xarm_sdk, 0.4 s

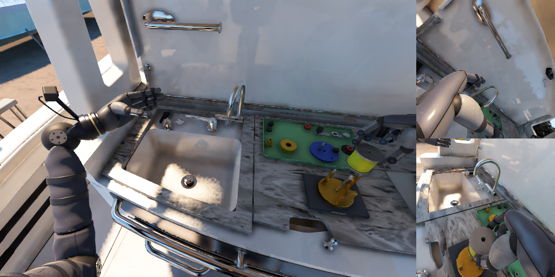R 467 -345 190, -27 32 -91, 77 63 0, 30, tips 14 16 124, 15 78 125, 6 45 63, -10 43 56, -22 42 51. L 519 203 256, 14 -99 7, -99 -13 7, 96, tips 15 12 123, 21 -106 124, 4 -106 125, -13 -107 122, -28 -104 102. Base. Camera 130 10 542, 69 9 -72, 12 -99 0
right.set_servo_cartesian([466.8, -344.9, 189.9, -179.9, -24.7, 129.2])
right.set_gripper_position(266)
right.move_thumb(13.9, 16.2, 124.3)
right.move_index(14.7, 77.6, 125.3)
right.move_middle(6.1, 44.9, 63.1)
right.move_ring(-10.2, 42.5, 55.5)
right.move_little(-21.9, 41.5, 50.6)
left.set_servo_cartesian([519.0, 203.4, 256.3, 46.3, -84.1, 51.6])
left.set_gripper_position(850)
left.move_thumb(15.0, 12.0, 123.1)
left.move_index(21.1, -105.6, 124.2)
left.move_middle(4.0, -106.2, 125.3)
left.move_ring(-12.6, -106.9, 121.5)
left.move_little(-28.1, -104.4, 102.2)
base.move(0.0, 0.0, 0.0)

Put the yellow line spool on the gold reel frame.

right.set_servo_cartesian([449.9, -350.1, 175.5, -179.7, -25.3, 130.0])
right.set_gripper_position(133)
right.move_thumb(15.8, 28.0, 122.2)
right.move_index(15.9, 65.7, 123.6)
right.move_ring(-10.4, 42.8, 55.2)
right.move_little(-21.4, 41.5, 50.7)
left.set_servo_cartesian([519.0, 203.7, 256.3, 46.4, -84.1, 51.5])
base.move(0.2, 0.0, 0.0)
